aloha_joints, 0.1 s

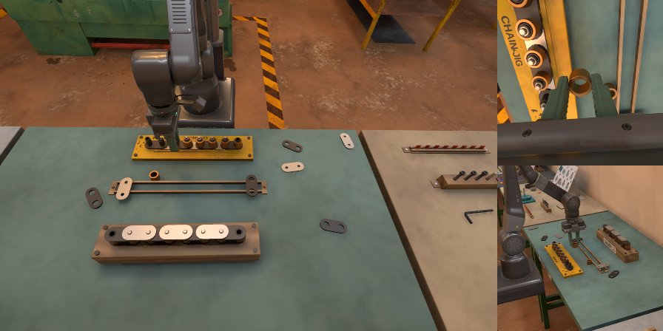R joints -6 15 115 0 49 -85, 374 -33 105, 0 0 -100, 100 1 0, 26. Torso joints 441. Base. Camera 837 140 626, -60 5 -80, 2 100 5
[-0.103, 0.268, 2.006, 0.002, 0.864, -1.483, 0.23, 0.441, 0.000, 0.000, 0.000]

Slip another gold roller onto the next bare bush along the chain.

[0.007, 0.200, 2.078, -0.003, 0.864, -1.588, 0.00, 0.441, 0.000, 0.000, 0.000]
